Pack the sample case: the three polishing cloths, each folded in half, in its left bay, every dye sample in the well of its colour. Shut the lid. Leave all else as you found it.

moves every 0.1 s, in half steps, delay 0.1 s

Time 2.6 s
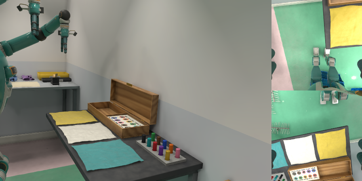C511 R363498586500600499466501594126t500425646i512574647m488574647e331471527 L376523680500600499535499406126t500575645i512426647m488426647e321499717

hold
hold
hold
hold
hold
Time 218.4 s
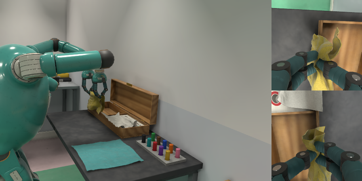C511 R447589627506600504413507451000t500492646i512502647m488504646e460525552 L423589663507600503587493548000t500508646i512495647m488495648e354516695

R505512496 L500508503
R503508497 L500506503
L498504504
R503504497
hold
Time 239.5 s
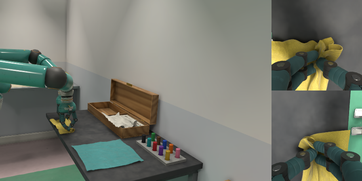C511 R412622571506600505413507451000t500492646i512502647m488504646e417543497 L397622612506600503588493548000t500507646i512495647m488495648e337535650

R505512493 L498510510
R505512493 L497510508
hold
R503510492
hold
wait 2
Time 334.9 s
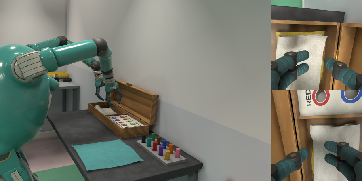C511 R471601637527595516417532454025t500478645i512520647m488520647e451510562 L448601679528595515583469546025t500522646i512480646m488480647e368511687

R496482469500502497500t500484500i500516500m500516500 L493482471505500496500t500515500
R493478458502504496500i500511500 L490478458503500495500e498472491
R492474448503504495500 L488476447503500492500
R491474439503504495500 L488474436503500492500
R494482433502506493500 L490480431506500492500
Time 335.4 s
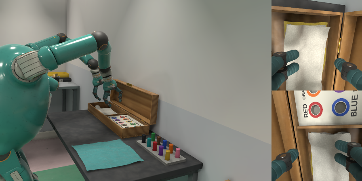C511 R469595626531594517417535457059t500462646i512537647m488537647e452498553 L446596668533593518581463545057t500538646i512464646m488463647e368504685

R496490432502506493500m500501500 L493490432506500492500
R497498433502506493500 L496498432503500492500
R499500432502506493500 L497500430503500492500
R500502431502504493500 L497502430503500492500e540494470
R500502431502504493500 L499502429503500492500
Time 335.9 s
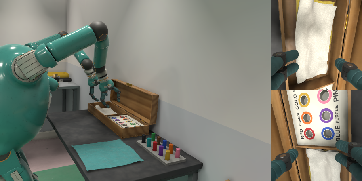C511 R468594608538591517417542462060t500461646i512538647m488538647e452490541 L445594649540589522578455543057t500538646i512463646m488463647e376503679

R502504429502506493500e514496450 L500504428506500492500
R503502431503506492500e519504443 L502504429506500492500
R503508428503506492500e522512440 L502508429503500492500
R505512427502506493500e529524430 L502510426503500492500
R506510428502506493500 L506510425503500492500
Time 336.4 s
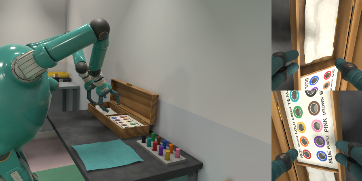C511 R469595589545587518419549468060t500461646i512538647m488538647e458492525 L445595630547585526574447541057t500538646i512463646m488463647e390504667

R507512430502504493500e520528432 L507512427503500492500
R505516437502504493500e521536433 L505516437505500493500
R508512448503504495500e512528447 L508512448505500493500
R505508463502504496500 L507508462
R503508476500502497500 L504506475500500497500
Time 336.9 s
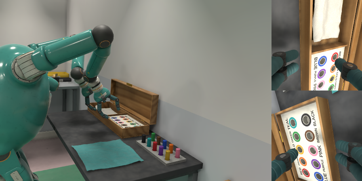C511 R471598572551584518421554472060t500461646i512538647m488538647e462498510 L448598613552580529570440539057t500538646i512463646m488463647e401509654

R501504489
R502502496 L500502497
hold
hold
hold
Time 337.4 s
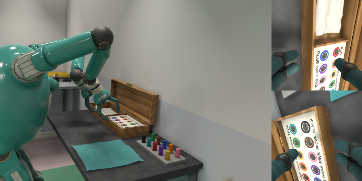C511 R471599570552584518421555473060t500461646i512538647m488538647e462499509 L448598610553580529570440539057t500538646i512463646m488463647e402509653

B498498500
B495494500
B492490500
B488485500
B485481500
B482478501
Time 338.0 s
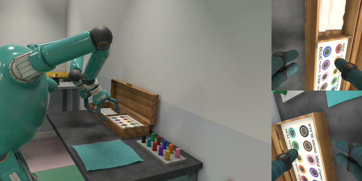C511 R470599564552584518421555473060t500461646i512538647m488538647e460499501 L447599604553580529570440539057t500538646i512463646m488463647e400509645

B479475501
B476472500
B474469500
B473466500
B472464501
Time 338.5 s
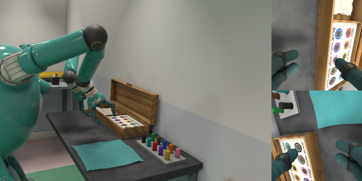C511 R466599545552584518421555472060t500461646i512538647m488538647e457499481 L443598585553580529570440539057t500538646i512463646m488463647e396509625

B470463501
B469463500
B469462500
B469462500
B469462501
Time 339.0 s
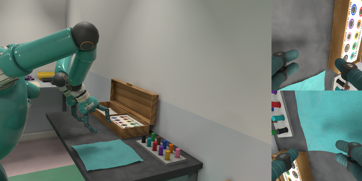C511 R461598519552584518421555472060t500461646i512538647m488538647e452499455 L438598560553580529569440539057t500538646i512463646m488463647e392509599

R500500500 B469463501
B471464501
B473466500
B474469500
B476472500
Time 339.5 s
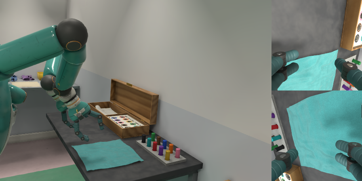C511 R457598495552584518421555472060t500461646i512538647m488538647e447499431 L434598535553580529569440539057t500538646i512463646m488463647e387509575

B479475500
B482478500
B485481501
B488485501
B491489500
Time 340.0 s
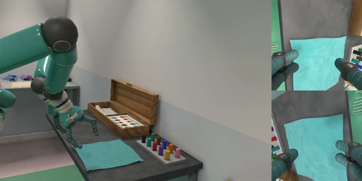C511 R454599479552584519421555472060t500461646i512538647m488538647e445499417 L431598519553580530569440539057t500538646i512463646m488463647e384509561

B495494500
hold
hold
hold
hold
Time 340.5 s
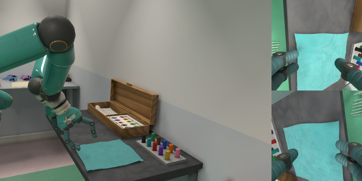C511 R453599477552584518421555472060t500461646i512538647m488538647e445499415 L430599517553580529569440539057t500538646i512463646m488463647e384509559

hold
R499504498 L499504498
R496508498500500497500 L499508498502500499500
R495512497502500496500 L497514497502500496500
R493516495502500496500 L495518494503500495500
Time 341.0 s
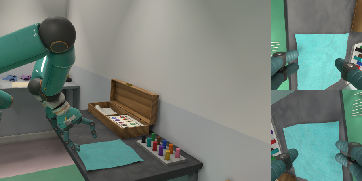C511 R453600476553583519422556472060t500461646i512538647m488538647e445501416 L430600517553579530569439539057t500538646i512463646m488463647e385511558

R492522494503500495500 L492524494503500495500
R489526494502500493500e515538508 L495528494503500492500
R489528494502502493500e518548503 L495530494503500492500
R492528494503502492500 L495530494505500493500
R493528492503500492500 L496528495505500493500
